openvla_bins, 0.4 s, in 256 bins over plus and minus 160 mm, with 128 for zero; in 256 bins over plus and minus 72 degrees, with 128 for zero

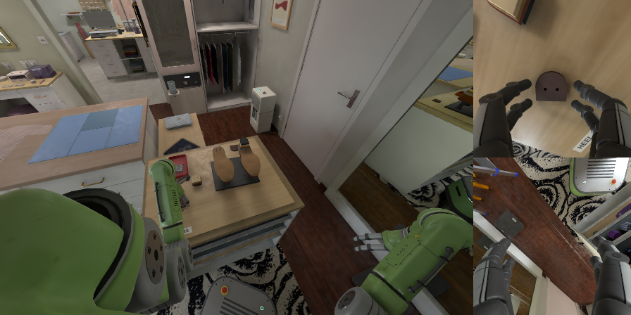R 528 350 586, 0 68 73, -94 -25 23, 126, tips 18 -74 147, 18 74 147, -18 74 147, -18 -74 147. L -285 220 793, 0 68 73, 70 53 -48, 66, tips 18 41 147, 18 -41 147, -18 -41 147, -18 41 146. Base. Head 20 47. Camera 766, 0 -68 -73

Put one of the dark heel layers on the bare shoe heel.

128 128 128 128 128 128 255 128 128 128 128 128 128 128 128 128 128 128 128 127 134 136 128 128 128 105 128 123 128 128 133 128 128 133 128 128 123 128 128 128 128 128 128
